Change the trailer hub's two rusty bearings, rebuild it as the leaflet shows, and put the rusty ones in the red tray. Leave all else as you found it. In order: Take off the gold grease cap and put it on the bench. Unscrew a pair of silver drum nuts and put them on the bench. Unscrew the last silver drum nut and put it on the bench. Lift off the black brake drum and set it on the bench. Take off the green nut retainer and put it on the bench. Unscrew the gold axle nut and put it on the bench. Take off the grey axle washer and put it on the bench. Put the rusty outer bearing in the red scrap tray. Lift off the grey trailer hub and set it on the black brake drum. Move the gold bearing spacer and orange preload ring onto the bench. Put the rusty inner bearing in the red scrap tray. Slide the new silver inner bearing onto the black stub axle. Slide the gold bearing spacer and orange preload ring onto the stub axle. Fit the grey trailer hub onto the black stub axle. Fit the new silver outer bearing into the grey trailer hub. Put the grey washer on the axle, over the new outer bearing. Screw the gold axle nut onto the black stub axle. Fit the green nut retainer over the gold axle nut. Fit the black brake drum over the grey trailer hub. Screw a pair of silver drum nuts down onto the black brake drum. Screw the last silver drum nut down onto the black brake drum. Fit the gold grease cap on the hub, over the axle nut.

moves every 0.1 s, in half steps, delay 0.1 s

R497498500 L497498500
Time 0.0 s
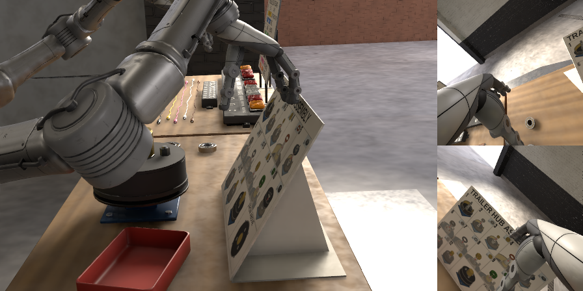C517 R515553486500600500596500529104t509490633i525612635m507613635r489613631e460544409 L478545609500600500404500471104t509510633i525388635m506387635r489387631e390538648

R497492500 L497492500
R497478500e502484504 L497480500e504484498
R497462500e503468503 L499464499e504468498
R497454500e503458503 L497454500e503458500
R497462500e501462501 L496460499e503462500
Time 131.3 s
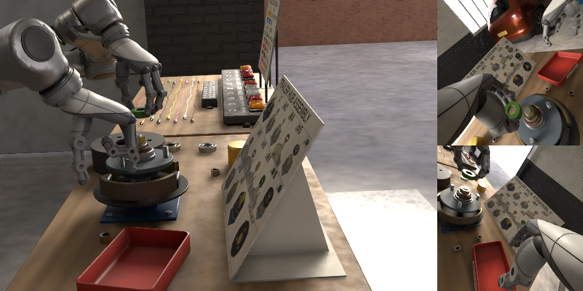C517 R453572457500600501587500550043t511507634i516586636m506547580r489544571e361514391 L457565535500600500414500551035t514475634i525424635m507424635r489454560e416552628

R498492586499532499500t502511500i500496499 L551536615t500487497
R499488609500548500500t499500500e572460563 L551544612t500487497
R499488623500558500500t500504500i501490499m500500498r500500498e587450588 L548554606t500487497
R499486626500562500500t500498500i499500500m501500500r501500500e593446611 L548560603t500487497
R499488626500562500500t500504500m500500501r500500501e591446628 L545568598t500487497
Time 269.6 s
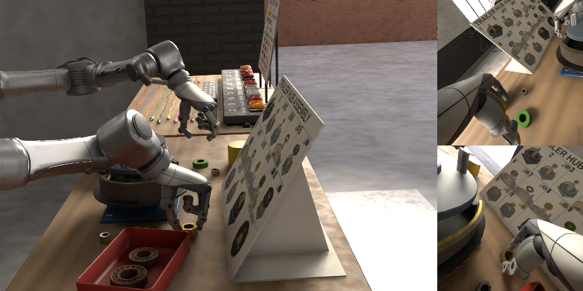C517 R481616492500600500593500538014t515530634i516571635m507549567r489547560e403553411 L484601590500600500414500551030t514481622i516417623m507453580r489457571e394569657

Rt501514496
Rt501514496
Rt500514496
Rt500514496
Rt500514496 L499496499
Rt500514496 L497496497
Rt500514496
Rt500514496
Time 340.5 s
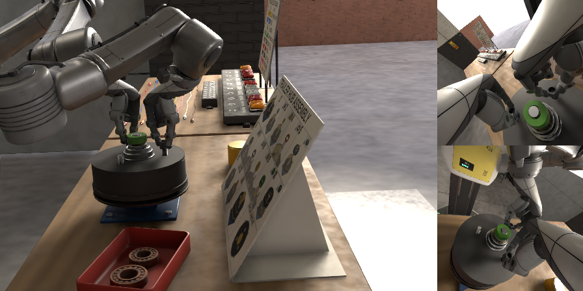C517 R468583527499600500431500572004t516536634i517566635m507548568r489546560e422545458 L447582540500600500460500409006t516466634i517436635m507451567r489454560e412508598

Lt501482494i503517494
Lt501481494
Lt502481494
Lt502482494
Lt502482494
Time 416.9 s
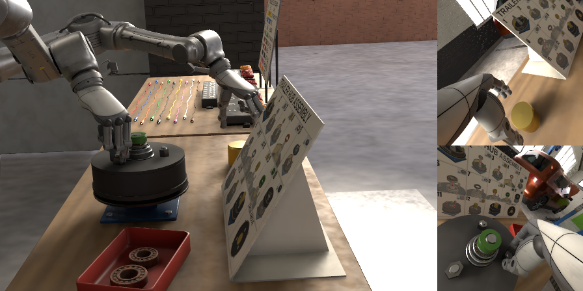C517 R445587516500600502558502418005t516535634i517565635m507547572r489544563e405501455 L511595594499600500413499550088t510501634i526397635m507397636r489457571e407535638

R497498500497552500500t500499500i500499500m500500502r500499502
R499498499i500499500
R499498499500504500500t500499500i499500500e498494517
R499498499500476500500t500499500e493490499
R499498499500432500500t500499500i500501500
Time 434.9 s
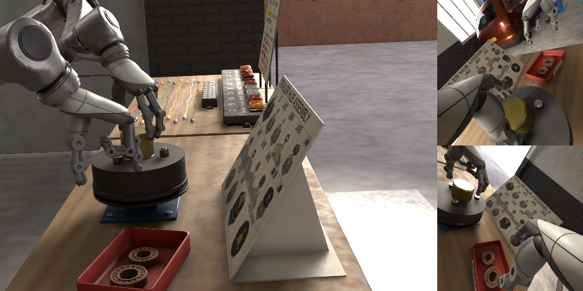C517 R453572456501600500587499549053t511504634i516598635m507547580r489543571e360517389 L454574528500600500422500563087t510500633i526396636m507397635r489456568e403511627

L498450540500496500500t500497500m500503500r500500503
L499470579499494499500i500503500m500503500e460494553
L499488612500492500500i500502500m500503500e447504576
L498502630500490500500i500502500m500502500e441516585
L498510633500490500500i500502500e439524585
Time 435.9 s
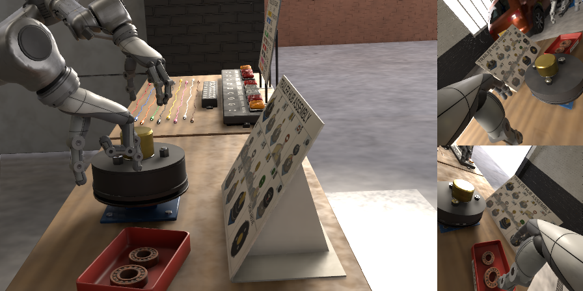C517 R453572457501600500587499549053t511504634i516598635m507547580r489543571e360517389 L454570579501600499416501554080t511497633i526401636m507401635r489457571e376514659

L500508591501496501500
L499504568
L498500542500498500500
Le493498502
hold
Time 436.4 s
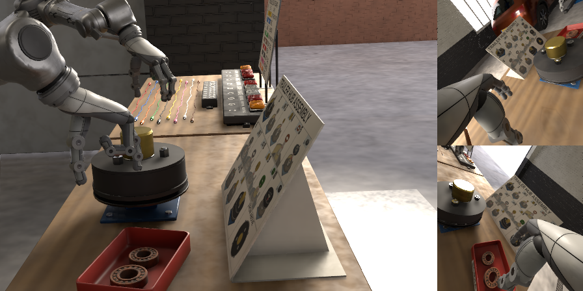C517 R453572457501600500587499549053t511504634i516598635m507547580r489543571e360517389 L454572598500600499414501551080t511497633i526402636m507401635r489457571e364520668

L499498499
hold
hold
hold
hold
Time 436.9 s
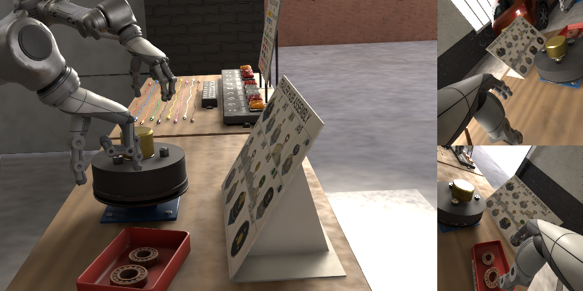C517 R453572457501600500587499549053t511504634i516598635m507547580r489543571e360517389 L454572598500600500414501551080t511497633i526402636m507401635r489457571e364519668

hold
hold
hold
hold
hold
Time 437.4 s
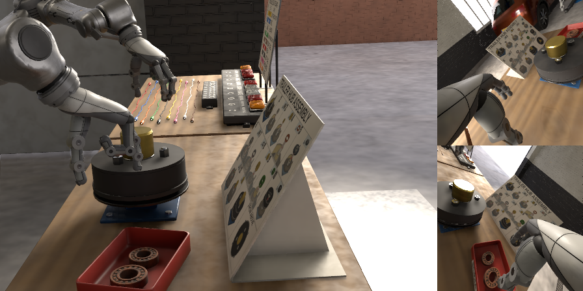C517 R453572457501600500587499549053t511504634i516598635m507547580r489543571e360517389 L454572598500600500414501551080t511497633i526402636m507401635r489457571e364519668

done
